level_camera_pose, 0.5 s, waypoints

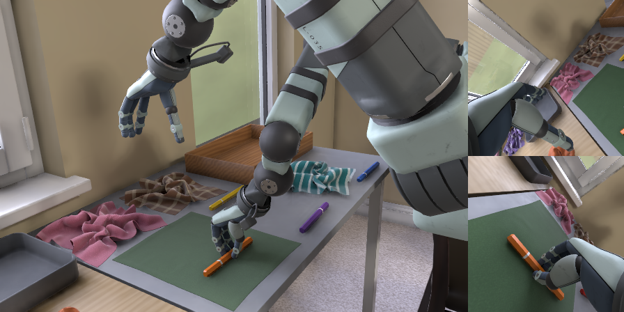R -31 466 765, 0 100 1, -83 -1 56, 10, tips 13 26 104, 17 48 105, 3 48 105, -11 46 102. L -136 198 700, 0 100 0, 82 0 -57, 81, tips 13 10 103, 18 -89 104, 3 -89 105, -11 -90 102. Base. Camera 1223, -1 33 94, 100 4 0
R492616441500600501417499556010t500500500i500500500m500500500r500500500 L466549425500600500582500443081t500500500i500500500m500500500r500500500 B500500500

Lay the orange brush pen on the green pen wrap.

R492616441499600501417499556015t500496500i500504500m500504500r500504500
